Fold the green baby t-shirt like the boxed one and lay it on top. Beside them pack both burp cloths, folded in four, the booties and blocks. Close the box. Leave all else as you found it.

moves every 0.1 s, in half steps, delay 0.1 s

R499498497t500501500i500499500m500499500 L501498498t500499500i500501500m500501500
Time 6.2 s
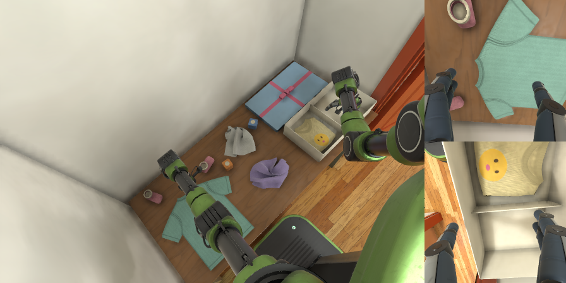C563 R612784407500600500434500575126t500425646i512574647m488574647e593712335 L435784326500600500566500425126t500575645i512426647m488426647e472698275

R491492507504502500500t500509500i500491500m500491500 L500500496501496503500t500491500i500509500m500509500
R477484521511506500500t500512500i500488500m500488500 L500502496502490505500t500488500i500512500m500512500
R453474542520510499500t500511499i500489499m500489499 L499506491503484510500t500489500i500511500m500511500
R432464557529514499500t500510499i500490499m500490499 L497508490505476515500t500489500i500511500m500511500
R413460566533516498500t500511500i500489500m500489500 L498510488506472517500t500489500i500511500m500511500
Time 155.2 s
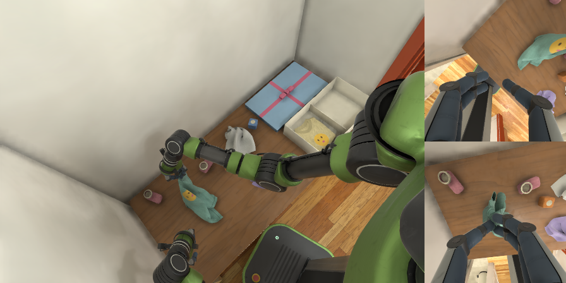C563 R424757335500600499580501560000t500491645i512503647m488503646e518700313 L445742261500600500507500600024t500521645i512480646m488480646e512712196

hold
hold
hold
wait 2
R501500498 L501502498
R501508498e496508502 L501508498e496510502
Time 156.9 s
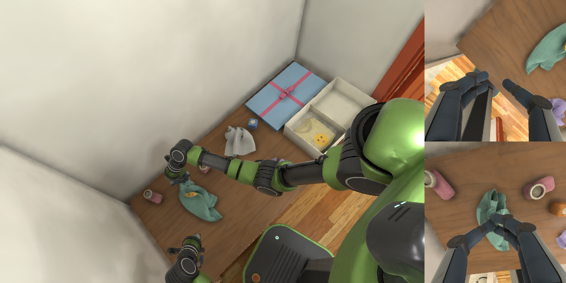C563 R423777336500600501580500560000t500491645i512503647m488503646e517716314 L447761260500600500507500600024t500521645i512480646m488480646e514728194

R503550500e499550502 L503552500e497552500
R503550500e499550502 L503552500e497552500
R503550500e499550502 L503550500e496552502
R501550498e496550502 L501550498e496552502
R501548498e496550502 L501548498e496552502
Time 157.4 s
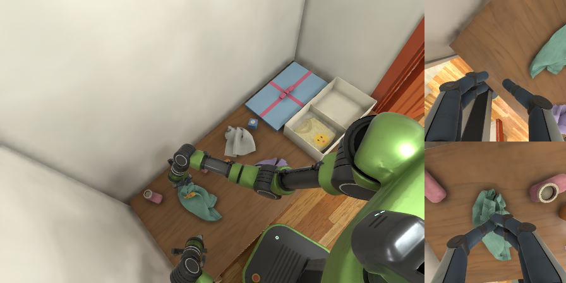C563 R423789336500600501580500560000t500491645i512503647m488503646e517727314 L447772260500600500507500600024t500521645i512480646m488480646e514739194

R501548498e496550502 L501548498e496552502
R502546501e499550502 L503548500e496552502
R502542501e499550502 L503542500e495554504
R503532500e499546502 L503532500e494548505
R501518498 L501518498
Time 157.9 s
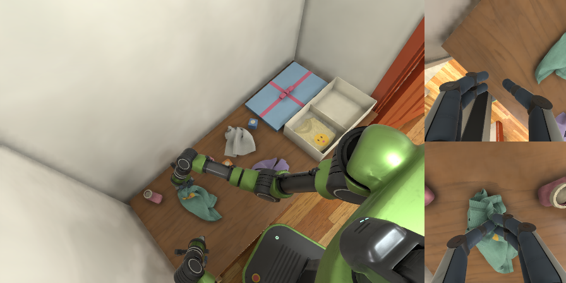C563 R423799336500600501580500560000t500491645i512503647m488503646e517738314 L447783260500600500506500600024t500521645i512480646m488480646e514750194

hold
hold
R503500500
hold
L502500501
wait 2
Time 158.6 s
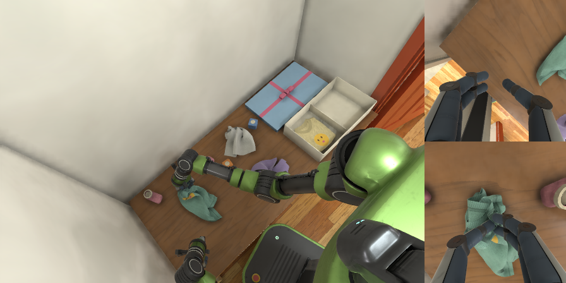C563 R423800336500600501580500560000t500491645i512503647m488503646e517742314 L447784260500600500506500600024t500521645i512480646m488480646e513754195

hold
L503500502t500499500i500501500
L510502517500506500500t500498500m500501500
L517504538500516500500t500493498i500505499m500505499
L525510564498526499500t500497499i500502499m500502499
L531518583498536499500t500493498i500505499m500505499
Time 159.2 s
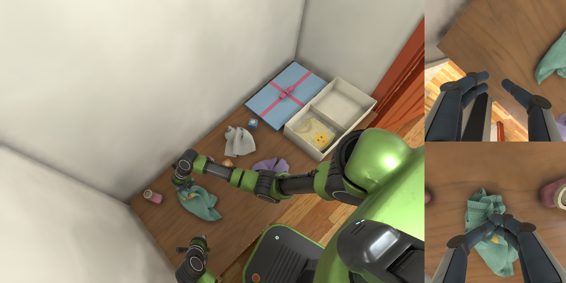C563 R423800336500600501580500560000t500491645i512503647m488503646e517742314 L448785263500600500510500600020t500519645i512482646m488482646e512754195

L532526594500540500500t500503501i500499501m500499501
L533532597501542498500
L531538596501540498500
L528542593504540498500
L525548594504538498500
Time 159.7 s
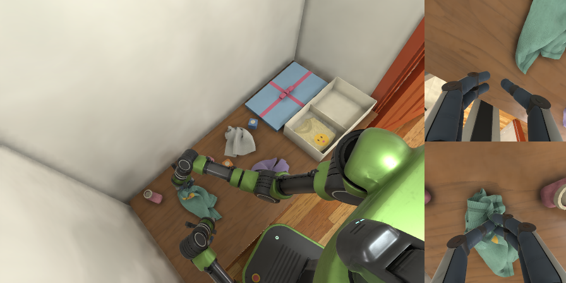C563 R423800336500600501580500560000t500491645i512503647m488503646e517742314 L454790282500600499537501593019t500519645i512483647m488483647e502755202

L520554590505534496500
L517562575505530496500
L512566551505524496500
L507562528504516498500
L503550512
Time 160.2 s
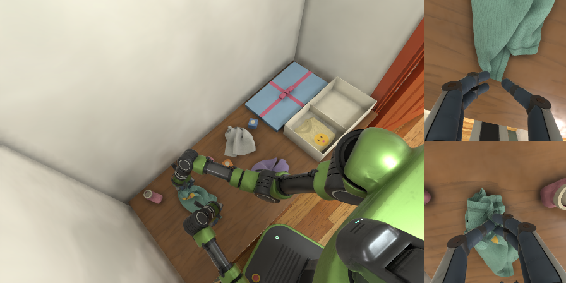C563 R423800336500600501580500560000t500491645i512503647m488503646e517742314 L458803300502600501559498581020t500519645i512483647m488482647e495754213

L503532502
L503516500502500501500
L501504498
hold
hold
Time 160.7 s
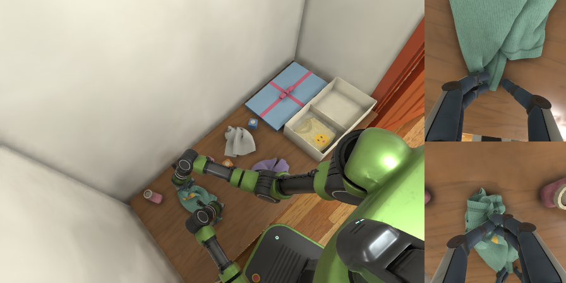C563 R423800336500600501580500560000t500491645i512503647m488503646e517742314 L458810301503600502562497579020t500519645i512483647m488482647e494754214

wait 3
L503502500
L503504500
L501506498
L501506498
L501506498
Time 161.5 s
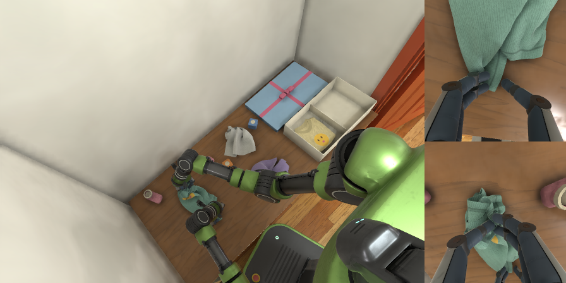C563 R423800336500600501580500560000t500491645i512503647m488503646e517742314 L458810301502600502561497579020t500519645i512483647m488482647e494754214

Li500499500
hold
Lm500499500
hold
Li500498501
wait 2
Lm500499501
hold
Lm500498501
hold
Lt500498500i500500501m500501500
Lt500496500i500504500m500504500
Lt500496500
Lt500496500i500504500m500504500
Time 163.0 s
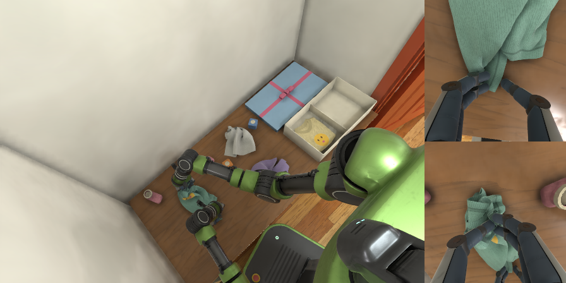C563 R423800336500600501580500560000t500491645i512503647m488503646e517742314 L458810301502600502561497579017t500518645i512483646m488483646e494754214

Lt500496500i500504500m500504500
Lt500496500m500504500
Lt500496500i500503500m500504500
Lt500495500i500503501m500504501
L503504500t500495500i500503501m500504501
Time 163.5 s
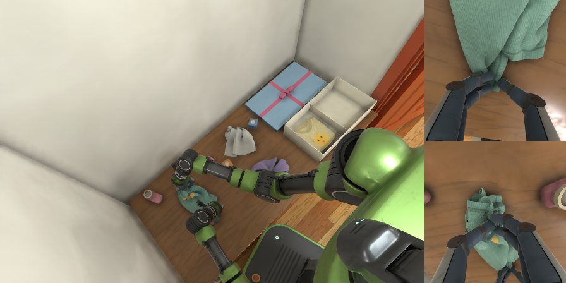C563 R423800336500600501580500560000t500491645i512503647m488503646e517742314 L458811301502600502561497579005t500512645i512489646m488490646e494754214

Lt500495500i500503501m500504500
Lt500495500i500504500m500505500
Lt500494500i500505500m500505500
Lt500493499i500505500m500505500
L502506497t500498499i500506500m500501500
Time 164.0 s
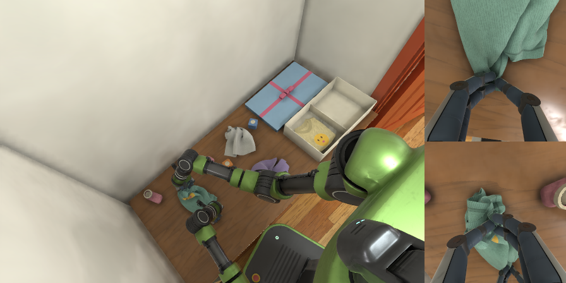C563 R423800336500600501580500560000t500491645i512503647m488503646e517742314 L458810302502600503561497579000t500507647i512492647m488494647e494754214

L502506497t500489495i500506497m500507497
Lt500481490i500513494m500514494
L504504498t500473484i500518490m500520490
Lt500474484
hold
L501504498t500477486
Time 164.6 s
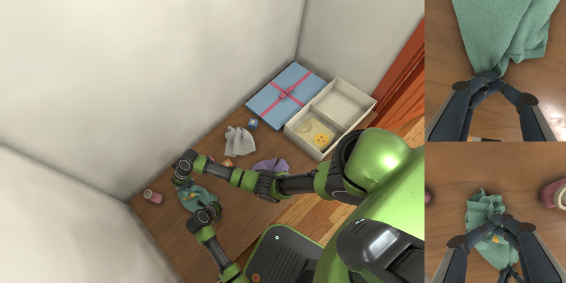C563 R423800336500600501580500560000t500491645i512503647m488503646e517742314 L458811301502600503561497579000t500503645i512495646m488499645e494754214

hold
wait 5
R504496498 L502492494
R510492497498500499500 L501478488
R518484496 L498462476500498500500
R525478496498502499500 L493450462499494502500
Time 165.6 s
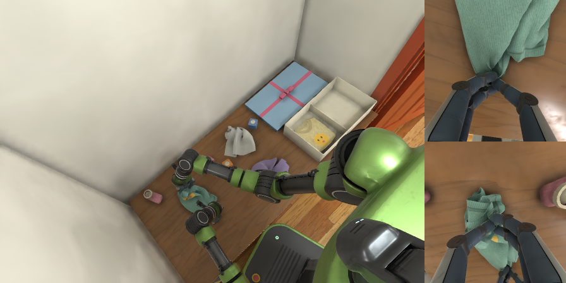C563 R424800336500600500580500560000t500491645i512503647m488503646e518742313 L458809300502600502561497579000t500503645i512495646m488499646e494754213

R530476497 L488454449499490502500
R530476497 L484462438496488502500
R526476499 L480472433496488502500
R523476500 L477478430496486502500
R523478500 L477484430496486502500
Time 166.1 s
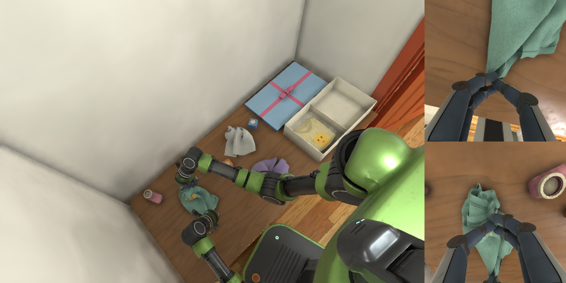C563 R429795336500600500580500559000t500491645i512503647m488503646e522745312 L455800289501600501556498583000t500503645i512495646m488499646e498755207

R523480500 L479488427496486502500
R523482500 L482490427499484502500
R523484500 L483492425499482502500
R521484498 L486492425500480500500
R520484497 L488494426500480500500
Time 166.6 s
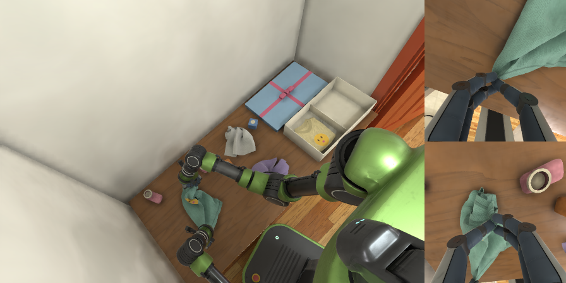C563 R434791336500600500580500559000t500491645i512503647m488503646e526746311 L450798273500600500545500589000t500503645i512495646m488499646e504755200

R517486498 L490494430500480500500
R517490498 L494496435497482500500
R513492500 L497498448497486500500
R510494500 L497498460499490502500
L500500477
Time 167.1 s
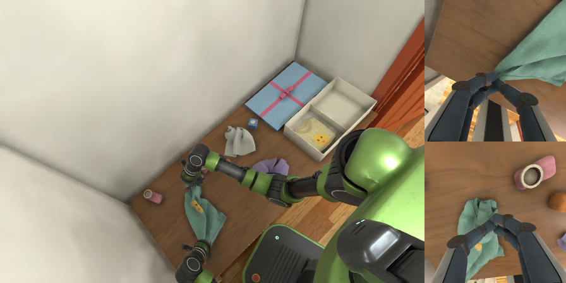C563 R437789335500600500580500559000t500491645i512503647m488503646e528747311 L448797260501600500533500594000t500503645i512495646m488499646e513754195

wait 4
L501498498
hold
L501498498500498500500
hold
hold
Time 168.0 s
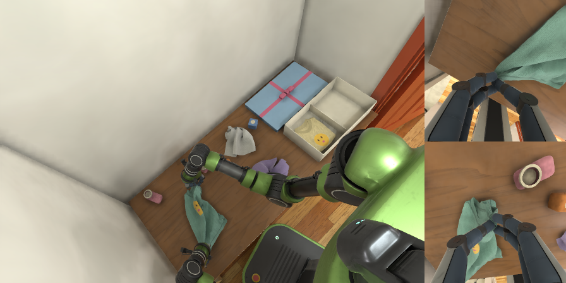C563 R437789336500600500580500559000t500491645i512503647m488503646e529748311 L448797258500600500531500595000t500503645i512495646m488499646e515753195

hold
R501508498
R501518498t500518491i500487493m500489494
R501522498t500501497i500504498m500506499
R503518500t500484500i500516499m500521500
